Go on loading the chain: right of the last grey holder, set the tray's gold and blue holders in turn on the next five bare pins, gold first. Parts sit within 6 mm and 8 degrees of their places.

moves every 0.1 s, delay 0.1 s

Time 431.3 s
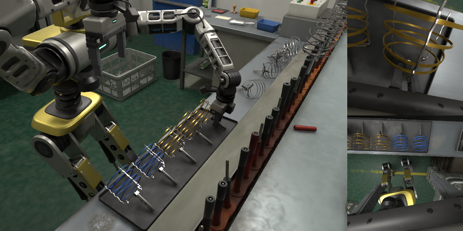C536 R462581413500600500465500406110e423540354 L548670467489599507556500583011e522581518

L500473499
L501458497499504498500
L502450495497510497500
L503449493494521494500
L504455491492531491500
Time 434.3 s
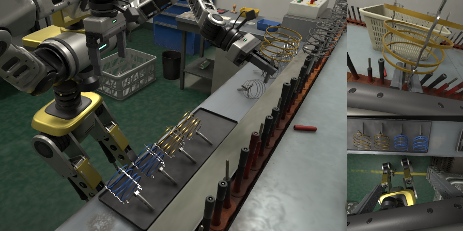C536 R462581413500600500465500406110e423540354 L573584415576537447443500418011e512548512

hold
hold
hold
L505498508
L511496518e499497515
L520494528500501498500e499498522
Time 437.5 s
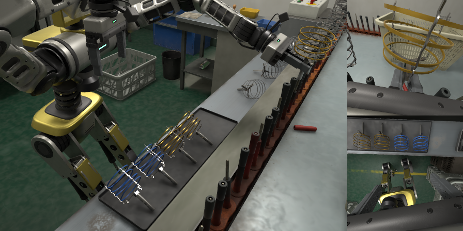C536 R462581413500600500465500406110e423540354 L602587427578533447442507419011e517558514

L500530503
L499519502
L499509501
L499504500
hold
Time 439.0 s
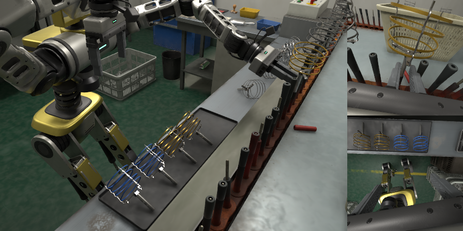C536 R462581413500600500465500406110e423540354 L594599433577533446441507420019e519565523

L474499516500506500500e493497530
L484500509500504500500e495497517
Le498499507
L499502501
hold
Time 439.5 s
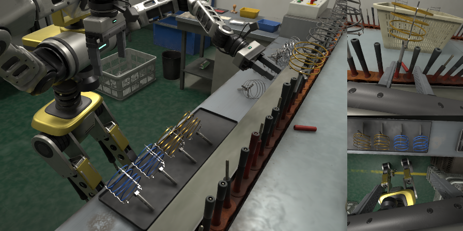C536 R462581413500600500465500406110e423540354 L584599438573533439434507425040e516564536

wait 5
R500500501
R501501503502500500500
R502502507505500501500
R503504510507500501500
R504504513509500501500e502504498
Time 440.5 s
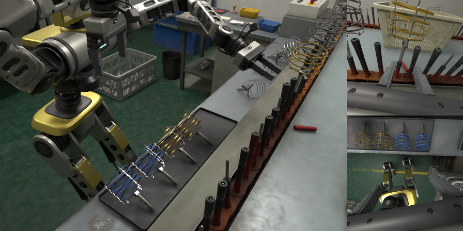C536 R462581415499600503465503406110e423540354 L584599439573533440434507425040e516564536

R505504517512501501500e501504498
R506504520514501502500e503505497
R508504522516502502500e505507496
R510502525518503502500e505508495
R511500527520504502500e505509495
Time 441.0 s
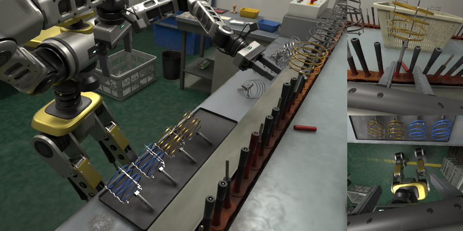C536 R465583424497596526463523410110e425543352 L584599439573533440434507425040e516564536

R513498529522505502500e506510494
R516495529524507502500e506512493
R520492528525509502500e506513493 L500500500
R525490525526511502500e506514494
R530488522527513503500e505514493
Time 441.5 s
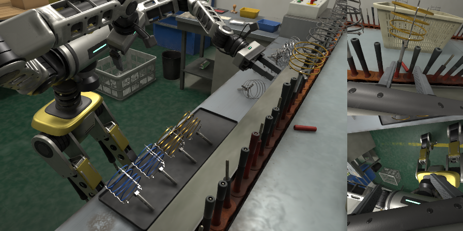C536 R473582440498577563452555431110e429548349 L584599439573533440434507425040e516564536

R534486517527516503500e505515493
R540485511527519503500e505516493
R545487504526522504500e505517493
R550491495525524505500e504518493
R553496485524527505500e504518494
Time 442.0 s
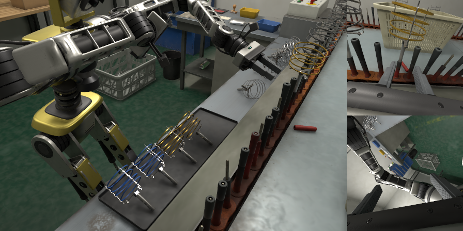C536 R492574448519539590434573482110e432556346 L584599439573533440434507425040e516564536

R556502476522530506500e503518494
R556511466519532508500e503519494
R555521457518534511500
R551531448519536515500e502519495
R545543442521538523500e502518496
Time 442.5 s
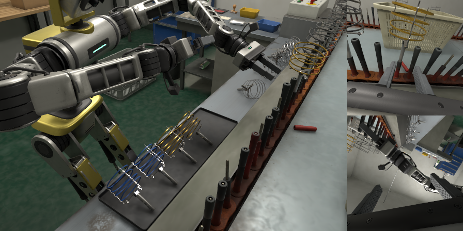C536 R522578434564512576433557548110e434566343 L584599439573533440434507425040e516564536

R534553442525537530500e503518497
R521558450528534534500e505515499
R510558459528531534500e504511499
R500558466525529533500e506509501
R493555471522527532500e505505501
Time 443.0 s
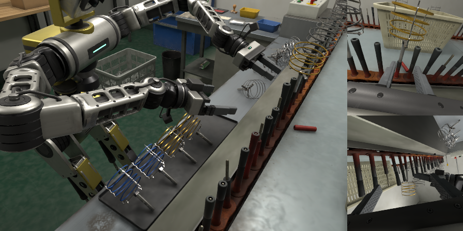C536 R538606406589533532468493594110e436575342 L584599439573533440434507425040e516564536

R488549475517526530500e507504502
R484541478511523528500e509501504
R482532481507520527500e509498504
R480522484503516525500e509494505
R474523486502514527500e509494505
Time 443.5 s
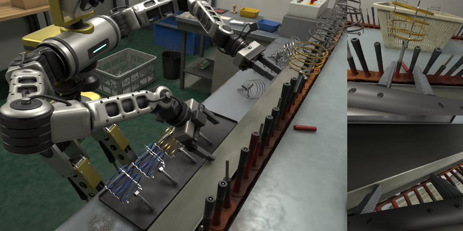C536 R533628393571570509523465591108e439576343 L584599439573533440434507425040e516564536

R467523489502512528500
R467518493503510527500
R474505499503507522500
R475497504502504520500
R475494505503502519500
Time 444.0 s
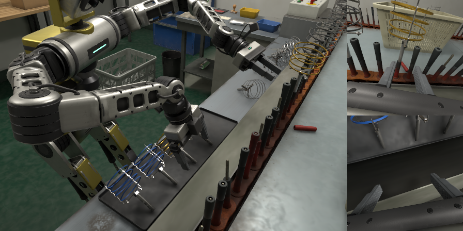C536 R519635389534594500552481583110e443573345 L584599438572533440434507425040e516564536

R476494506503501518500
R478493507503500516500e505492505
R481492507503500514500e505492505
R483491506503500512500e504494504
R486492506502499510500
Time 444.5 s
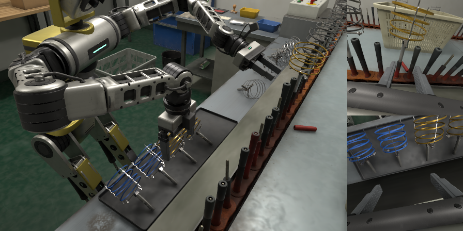C536 R506631392503600504557495582110e446569348 L584599439573533440434507425040e516564536

R489493505502499508500
R491495504502499506500
R494497502501499503500
R497498501
R499499501500500501500
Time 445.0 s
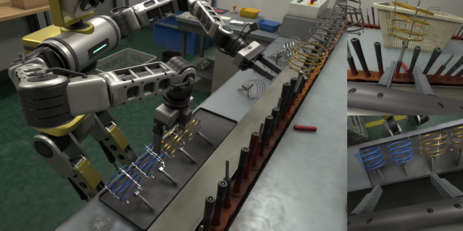C536 R501628394490599507556500583110e447568349 L584599439573533440434507425040e516564536

R500500500
hold
hold
R500508500500500500460 L497500510500500501500
R500518500500500500460 L494501522502500502500e493501521
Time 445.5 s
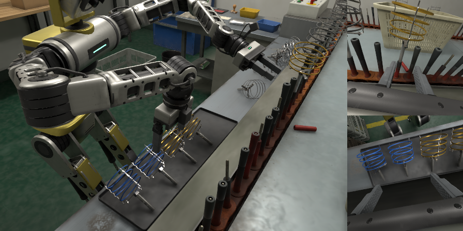C536 R500628394489599507556500583110e448568349 L584599439573533440434507425040e516564536

R500528500500500500460 L492501535505500506500e487493528
R500535500500500500470 L491502543507500510500e482488531
R500535500 L492503547508500511500e481492532
R500529501500500499500 L495504548509500512500e483502531
R500521501 L498503547509500512500e485505526
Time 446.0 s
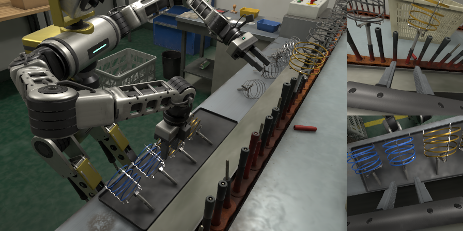C536 R500643394489599507556500583040e449574349 L580600457568547443434505425040e508561551

R500514500 L500503543508500511500
R500507499 L503503533505500507500
R500502500 L504501522
L503501512501500501500
hold
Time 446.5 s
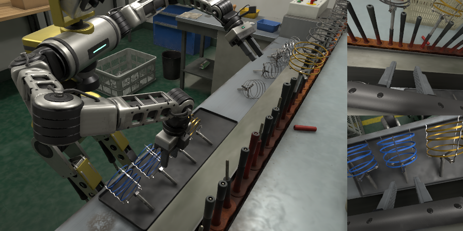C536 R501649394489599507556500583040e450577349 L580601477559562449433503426040e502564561

hold
hold
R499517502e503505501
R497534503500500500496e506514502
R495545504e506518502
